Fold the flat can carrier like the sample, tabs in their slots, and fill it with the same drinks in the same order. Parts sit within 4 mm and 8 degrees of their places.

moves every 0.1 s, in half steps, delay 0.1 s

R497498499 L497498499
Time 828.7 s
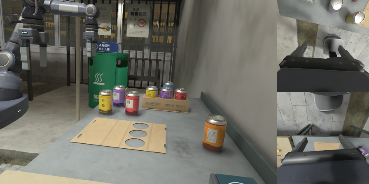C513 R407526432500600500501500600110e343452388 L434518534500600500499500400110e356455540

B505500499
B518501495
B534503490
B547504486
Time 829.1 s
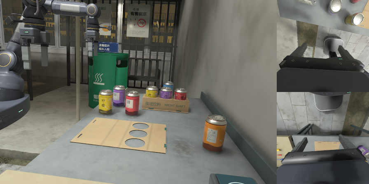C513 R410526431500600500502500600110e346452388 L438518533500600500498500400110e359455540

B552504485
B551503485
B543502488
B528502492
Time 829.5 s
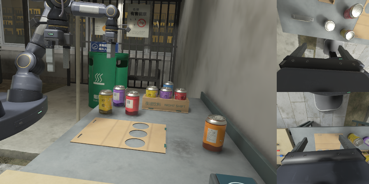C513 R431526428500600500506500600110e363452388 L464519530500600500494500400110e383455539

B511501496
hold
hold
R502502499
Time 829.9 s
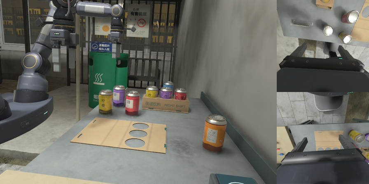C513 R434526427500600500507500600110e369452387 L468518528500600500493500400110e390455539

hold
hold
hold
R500500500500498500460 L497498499500500500460
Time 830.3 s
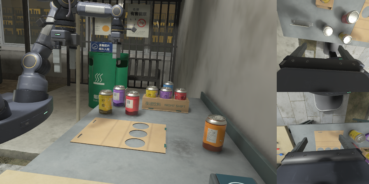C513 R435526427500600500507500600110e369452388 L469518528500600500493500400110e391455539

R513506500499492498460 L497498499500500500460
R533512498496486497460 L499500498500500500460
R554520499493476495500
R569526498492468493460 L499500498499500498463
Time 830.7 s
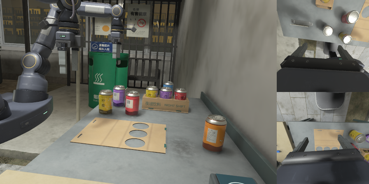C513 R440528427501600498500502600096e372452389 L469518528500600500493500400099e391455539

R576530498491464491460 L501504488498500492500
R576528498491464491460 L503510471499502485500
R576528498491462491460 L508520451499504476500
R576528498491462491467 L514526436497504468500
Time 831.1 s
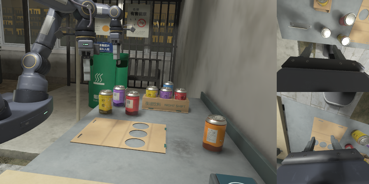C513 R456534427507599493474509596046e385454393 L470520524507600499492500400069e389455539

R574528499491464491500 L517530425496502462500
R574528499493464490500 L517532421496502462500
R572526498494464492500 L515536413496504462500
R574526499491462491500 L518538405496504462500
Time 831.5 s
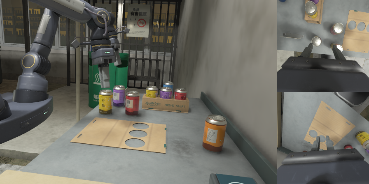C513 R472541427515598490450517585021e397458396 L474527509533594496490500401069e384453539

R572526500491462491500 L518540402497504463500
R572526500491462491500 L517542399497504468500
R574526499491464491500 L513542396495504473500
R574526499491464491500 L513542396496502480500
